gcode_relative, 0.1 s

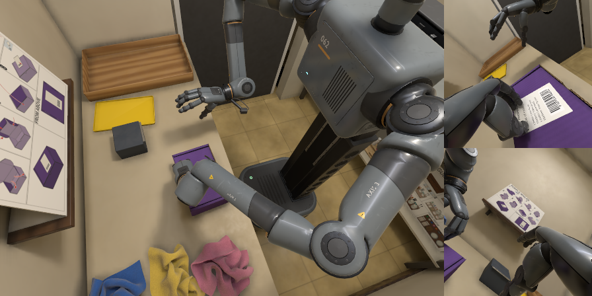R 474 -189 180, 77 2 -64, 64 8 77, 96, tips 17 -13 122, 29 106 123, 6 107 125, -18 107 121. L 543 29 90, 0 -4 -100, -13 99 -4, 33, tips 18 -22 124, 26 -72 125, 6 -72 125, -15 -72 121. Base. Camera 546 344 857, -17 -46 -87, -95 29 4

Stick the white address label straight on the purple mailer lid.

T2 G91 G1 X0.1 Y0.5 Z0.9 A0.0 B0.0 C0.0 S34.3
T2 M100 (thumb) -0.3 0.9 -0.2
